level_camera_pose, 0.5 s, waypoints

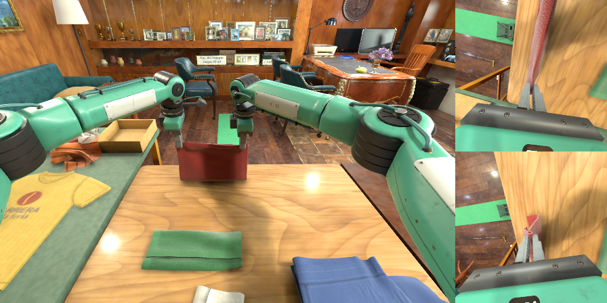R 53 375 644, 0 99 15, 4 15 -99, 8. L -169 365 635, 0 99 15, 4 15 -99, 6. Base. Head 0 32. Camera 1326, 0 53 85, 100 0 0
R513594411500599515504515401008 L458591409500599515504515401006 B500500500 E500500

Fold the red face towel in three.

R513599400500600508504508400006 L458596398500600506504506400004
